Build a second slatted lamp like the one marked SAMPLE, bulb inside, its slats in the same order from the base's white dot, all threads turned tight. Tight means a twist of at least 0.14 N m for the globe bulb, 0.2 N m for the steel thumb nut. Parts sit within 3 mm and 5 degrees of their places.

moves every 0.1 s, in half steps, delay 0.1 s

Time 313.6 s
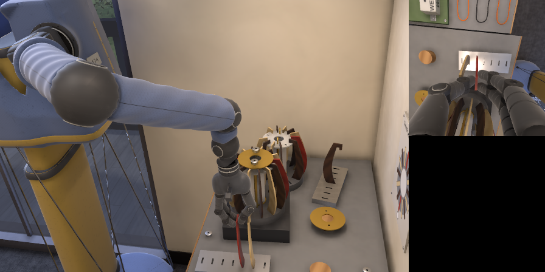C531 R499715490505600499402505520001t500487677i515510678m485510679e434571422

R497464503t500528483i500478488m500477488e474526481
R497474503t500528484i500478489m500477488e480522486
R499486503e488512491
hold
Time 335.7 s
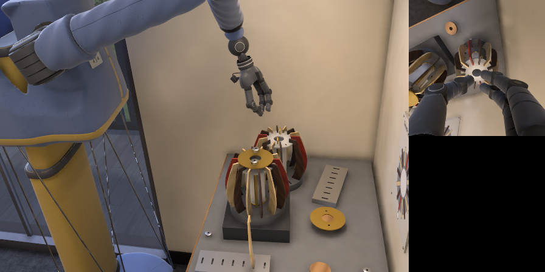C531 R534686609528595487556495582011t500483676i515517678m485517678e497547534

R475472382501448510500e459474341
R473490376500444511500e451486337
R472496374500442511500e443492344
R471498377498440511500e437496351
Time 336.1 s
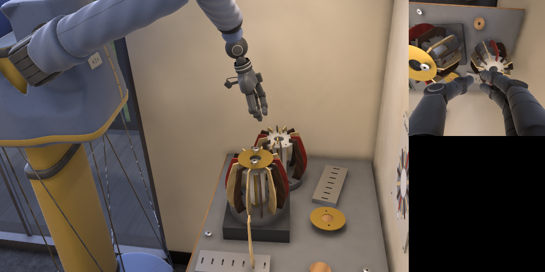C531 R529681584525597498520497598012t500482676i515517678m485517678e488538502

R471496377496442512500e432500363
R471498375495442510500e428500373
R471498375495440510500e426500386
R474496378493440509500e427498401
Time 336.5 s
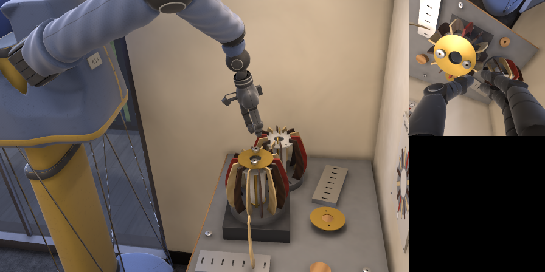C531 R523681557517598505477499597012t500482676i515517678m485517678e473537472

R474498378492442507500e427498413
R472498378492442507500e429496425
R472496378490440508500e432494435
R472496378489440506500e435492442
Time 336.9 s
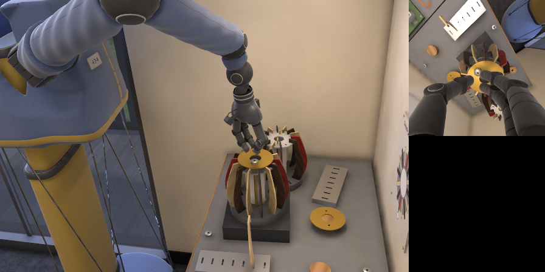C531 R517681529510599506437501578012t500482676i515517678m485517678e456535453

R472498378489442504500e437494448
R472504378488442502500e438498452
R471516383488444502500e445512454
R475544400490452501500e459564438
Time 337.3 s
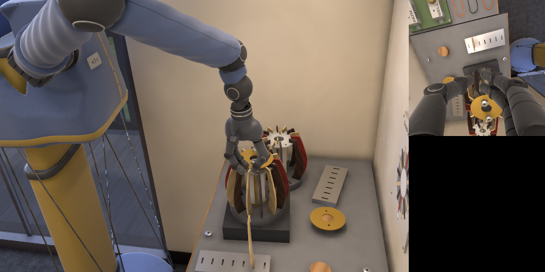C531 R511682503506600502410504543012t500482676i515517678m485517678e441534440

R483572421492460501500e474602433
R490596453494476500500
R498600484
R499580503e525566493
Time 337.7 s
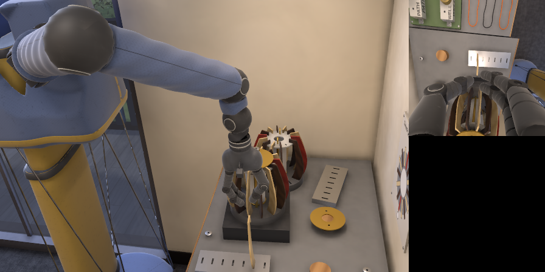C531 R508698488505600500402504520012t500482676i515517678m485517678e436549429

R498554507e510564486
R497524503e500544487
R496506501e497520492
R497498503499500498500e499510496
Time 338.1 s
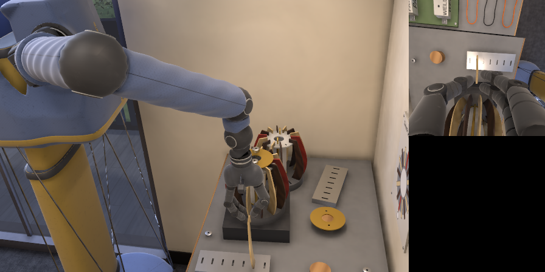C531 R508709488505600499402505520012t500482676i515517678m485517678e439560428

hold
hold
R501500502509500497500e470528475
R499504498520498495500e435558447
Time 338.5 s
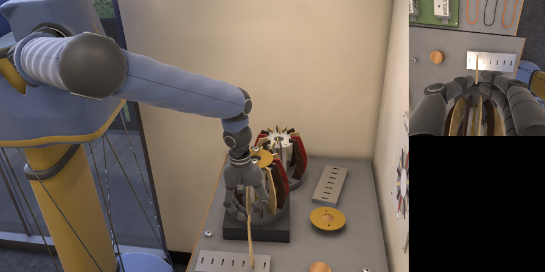C531 R508709488505600499402505520012t500482676i515517678m485517678e439561427

R495506491528498494500e413578435
R493508492532498493500e412582442
R495514493532498493500e417578451
R499520496527498493500e429574461
